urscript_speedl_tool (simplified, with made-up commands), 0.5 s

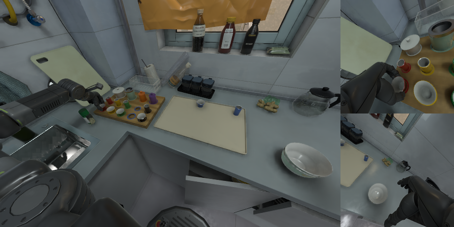R 413 219 100, 0 100 0, 52 0 86, 96, tips 15 -12 123, 21 106 124, 4 106 125, -13 107 122, -28 104 102. L -461 427 530, 2 100 2, 32 1 -95, 38, tips 16 -21 125, 24 -73 125, 6 -74 125, -10 -43 56, -22 -41 51. Base. Head 32 37. Camera 1274, -6 70 71, 100 8 0

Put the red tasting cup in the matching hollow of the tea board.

right: speedl(in_tool([0.000, 0.000, 0.000, 0.00, 0.00, 0.00]), a=5)
right: rq_move(0)
right: set_thumb([0.000, 0.000, 0.000])
right: set_index([0.000, 0.000, 0.000])
right: set_middle([0.000, 0.000, 0.000])
right: set_ring([0.000, 0.000, 0.000])
right: set_little([0.000, 0.000, 0.000])
left: speedl(in_tool([-0.001, 0.001, 0.005, 0.00, 0.00, 0.00]), a=5)
left: rq_move(131)
left: set_thumb([-0.001, 0.032, 0.004])
left: set_index([0.002, -0.020, 0.001])
left: set_middle([0.000, -0.021, 0.003])
left: set_ring([0.000, 0.000, 0.000])
left: set_little([0.000, 0.000, 0.000])
set_base([0.000, 0.000, 0.000])
set_head([0.00, 0.00])
